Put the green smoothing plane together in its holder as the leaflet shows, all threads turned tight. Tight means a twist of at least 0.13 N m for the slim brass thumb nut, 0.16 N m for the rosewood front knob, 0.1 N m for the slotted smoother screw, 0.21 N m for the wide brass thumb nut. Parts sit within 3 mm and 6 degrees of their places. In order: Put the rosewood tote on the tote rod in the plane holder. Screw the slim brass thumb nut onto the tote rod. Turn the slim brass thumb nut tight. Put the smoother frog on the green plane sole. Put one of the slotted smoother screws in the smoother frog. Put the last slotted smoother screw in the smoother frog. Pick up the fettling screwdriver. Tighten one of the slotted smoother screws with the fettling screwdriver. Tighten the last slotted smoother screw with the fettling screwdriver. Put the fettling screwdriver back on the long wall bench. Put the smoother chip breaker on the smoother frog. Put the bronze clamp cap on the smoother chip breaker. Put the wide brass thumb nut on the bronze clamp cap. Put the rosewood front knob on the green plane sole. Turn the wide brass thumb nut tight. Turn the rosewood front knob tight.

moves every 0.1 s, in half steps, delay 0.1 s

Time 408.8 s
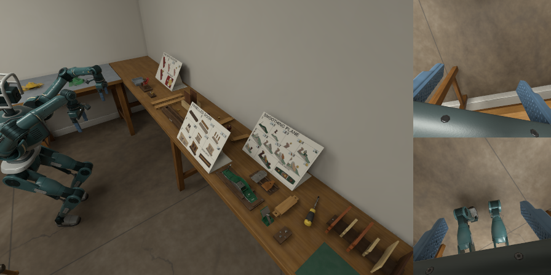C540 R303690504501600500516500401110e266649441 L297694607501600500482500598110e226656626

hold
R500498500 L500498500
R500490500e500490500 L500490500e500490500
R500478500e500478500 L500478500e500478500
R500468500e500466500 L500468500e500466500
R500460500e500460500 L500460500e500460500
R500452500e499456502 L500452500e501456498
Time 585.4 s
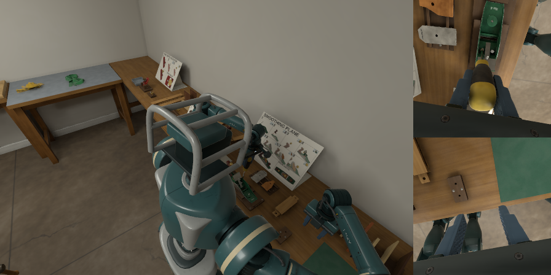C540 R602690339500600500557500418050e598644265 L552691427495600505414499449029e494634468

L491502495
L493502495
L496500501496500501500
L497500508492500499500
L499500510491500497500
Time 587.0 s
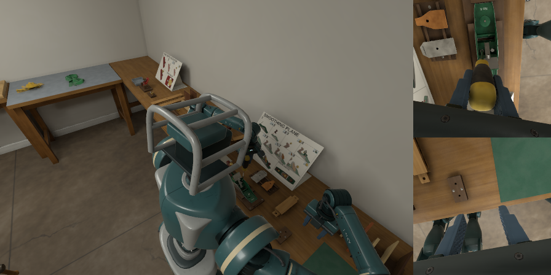C540 R602690339500600500557500418050e598644265 L550692428500600500402500482029e488636470

L500502500500570500500
hold
hold
hold
L500502500500550500500
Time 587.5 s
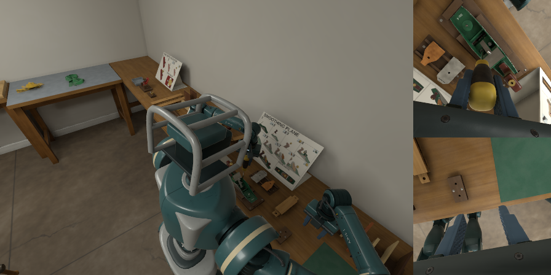C540 R602690339500600500557500418050e598644265 L550692428499600500406499535029e489637470

L500502500500600500500e500500500
L500502500500616500500
L502502501500618500500
L502502501500618500500
L502502501500610500500
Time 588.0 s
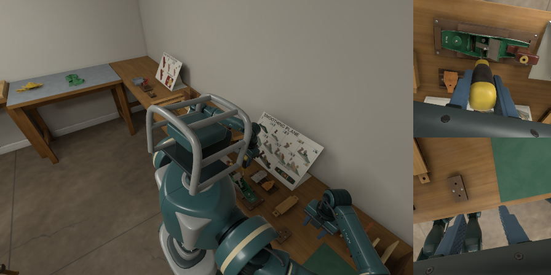C540 R602690339500600500557500418050e598644265 L550692428500600501461499592029e489638470

L502502501500568500500e500498500
L502502501501524498500
L500502500501504498500
hold
L502502501500502500500
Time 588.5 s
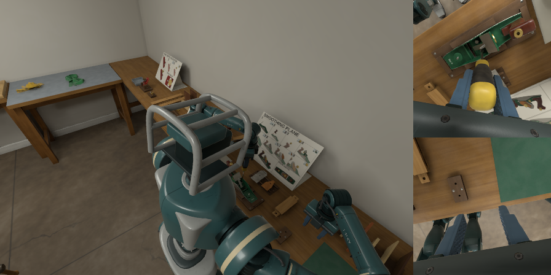C540 R602690339500600500557500418050e598644265 L550692428500600501513499599029e489638470

L502502501500518500500
L502502501501532498500
L502502501501524498500
hold
hold
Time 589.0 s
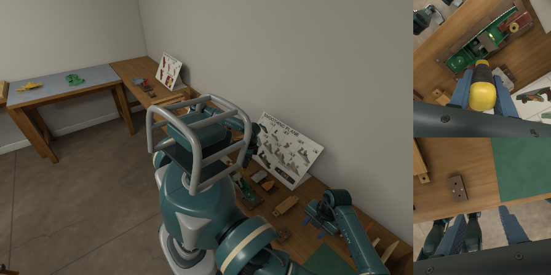C540 R602690339500600500557500418050e598644265 L550692428500600501529499596029e489638470

L502496501501500498500
L500492500501492498500
L502490501501450498500
L502494501501406498500
L502498501500386500500e500492500
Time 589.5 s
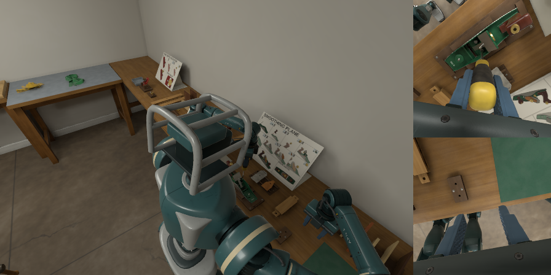C540 R602690339500600500557500418050e598644265 L550691428500600501514499599029e488638470

L499500502498382499500
L499500502501382498500
L497502501500382500500
L498500499500382500500e498488499
L498500499500382500500
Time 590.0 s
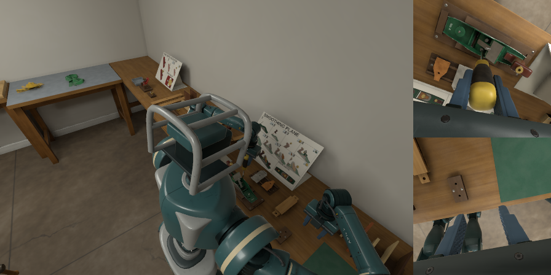C540 R602690339500600500557500418050e598644265 L550691429500600501412499548029e488636470

L497500497501382498500
L499500497501382498500
L499500497500382500500
L499500497500380500500e500494500
L501500498501380498500
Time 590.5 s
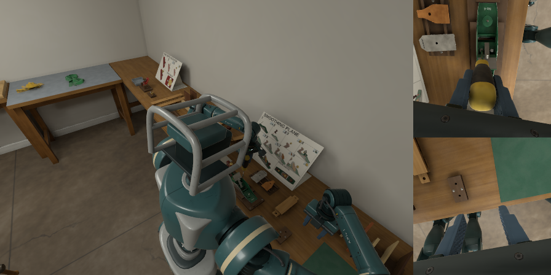C540 R602690339500600500557500418050e598644265 L550691428499600500412500452029e488635470

L503500499501390498500
L501500498500432500500
L501500498500476500500e501490498
hold
hold
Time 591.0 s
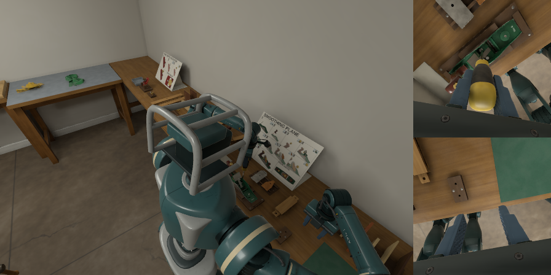C540 R602690339500600500557500418050e598644265 L550691428500600500470500405029e488633470

L500500500500494500500
L500500500500490500500
L499500502
L501500504
L502500507
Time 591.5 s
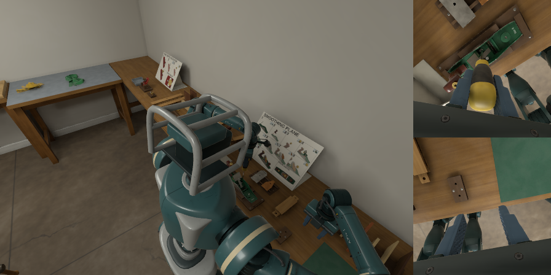C540 R602690339500600500557500418050e598644265 L550691428500600500474500403029e488633470

L500500506
L499500502
L499500496
L500500489
L500502489
